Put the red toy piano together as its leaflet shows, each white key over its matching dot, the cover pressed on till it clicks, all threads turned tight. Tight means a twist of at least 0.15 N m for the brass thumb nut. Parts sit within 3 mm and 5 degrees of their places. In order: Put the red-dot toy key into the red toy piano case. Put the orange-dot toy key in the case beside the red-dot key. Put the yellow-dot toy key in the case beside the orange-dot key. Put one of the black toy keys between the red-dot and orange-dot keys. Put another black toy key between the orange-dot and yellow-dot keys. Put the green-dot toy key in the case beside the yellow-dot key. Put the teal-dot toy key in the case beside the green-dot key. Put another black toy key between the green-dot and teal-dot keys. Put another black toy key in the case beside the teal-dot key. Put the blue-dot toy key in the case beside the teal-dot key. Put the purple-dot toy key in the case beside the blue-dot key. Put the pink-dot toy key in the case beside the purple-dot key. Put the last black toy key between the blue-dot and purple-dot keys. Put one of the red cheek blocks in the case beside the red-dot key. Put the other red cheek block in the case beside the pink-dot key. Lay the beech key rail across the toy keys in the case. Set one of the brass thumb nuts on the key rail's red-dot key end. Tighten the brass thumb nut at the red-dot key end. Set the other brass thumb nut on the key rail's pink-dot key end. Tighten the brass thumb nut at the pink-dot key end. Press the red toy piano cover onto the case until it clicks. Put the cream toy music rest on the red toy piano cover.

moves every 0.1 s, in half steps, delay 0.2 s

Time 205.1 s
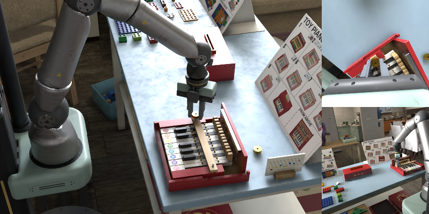C538 R524747553500600499584499445023e451637541

R500500502500578500500
R500500502500546500500
R500500500500530500500
R500502500500528500500e499500514
R500502500500528500500e496502538
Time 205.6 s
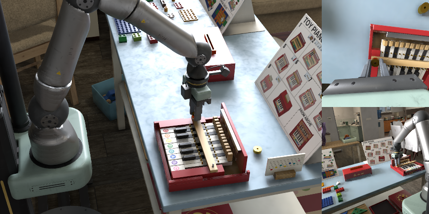C538 R524747553500600499534499406023e450637543

R500502500500528500500e494506558
R500502500500528500500e493510564
R500502500500526500500e493512564
R502500500500518500500
Re499504518
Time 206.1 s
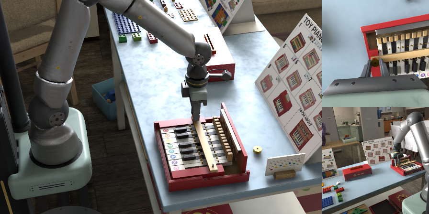C538 R524747553500600499507499400023e449638554

hold
hold
R502500500500498500510
hold
hold
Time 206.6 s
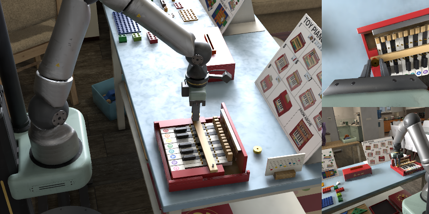C538 R524747553500600499502499400023e448639560

R498502500500500500500
R498502500500498500500
R500500500500460500500
R500500500500412500500
R500500498500390500500
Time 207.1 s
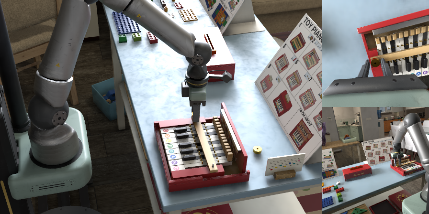C538 R524747553500600499507499400033e449639560

R500500498500384500500
R500500500500384500500
R500500500500384500500
R500500500500384500500
R500498500500384500500
